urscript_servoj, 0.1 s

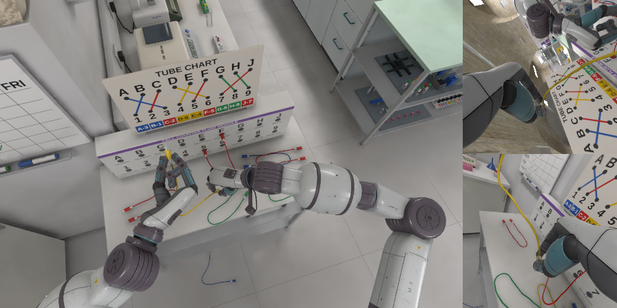R joints 140 44 -88 108 92 -53 25, 737 2 1079, 3 19 -98, 70 70 16, 0, tips 21 44 153, 24 73 155, 9 54 81. L joints 142 57 -70 121 56 -40 -33, 742 111 1383, 100 0 -1, 0 100 -6, 0, tips 21 -44 153, 24 -73 155, 9 -56 80. Torso joints 304. Base. Camera 427 47 2002, 42 -13 -90, -29 -96 0
servoj([2.4372, 0.7672, -1.5393, 1.8849, 1.6092, -0.9213, 0.4381]) # right
rq_move(255) # right
set_thumb([0.021, 0.044, 0.153]) # right
set_index([0.024, 0.073, 0.155]) # right
set_middle([0.009, 0.054, 0.081]) # right
servoj([2.4858, 0.9993, -1.2228, 2.1116, 0.9823, -0.6926, -0.5805]) # left
rq_move(255) # left
set_thumb([0.021, -0.044, 0.153]) # left
set_index([0.024, -0.073, 0.155]) # left
set_middle([0.009, -0.056, 0.080]) # left
set_torso([0.304])
set_base([0.000, 0.000, 0.0000])

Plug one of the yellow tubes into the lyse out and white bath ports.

servoj([2.4362, 0.7767, -1.5479, 1.9095, 1.5181, -0.8909, 0.3320]) # right
set_thumb([0.022, 0.055, 0.150]) # right
set_index([0.026, 0.062, 0.152]) # right
set_middle([0.009, 0.055, 0.079]) # right
servoj([2.4424, 1.0544, -1.2626, 2.1430, 1.0122, -0.6612, -0.5828]) # left
set_thumb([0.023, -0.056, 0.150]) # left
set_index([0.026, -0.060, 0.152]) # left
set_middle([0.009, -0.056, 0.079]) # left
set_base([0.000, 0.000, -0.0001])
